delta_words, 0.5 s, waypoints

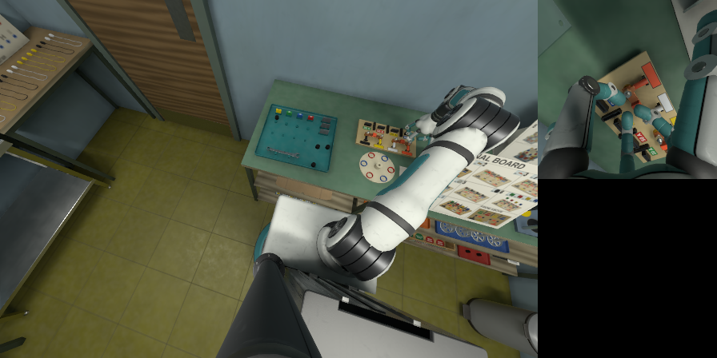R 713 751 500, 8 100 -3, -97 8 22, 20, tips 0 -18 133, 113 -37 129, 11 14 132, -11 14 132, -113 -37 129. Base. Camera 818, 0 93 36, 100 0 0

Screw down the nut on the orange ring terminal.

R up 7 tipaway 1 tipleft 1t500499499i500500500m500500500r500500500l500500500 B500500500
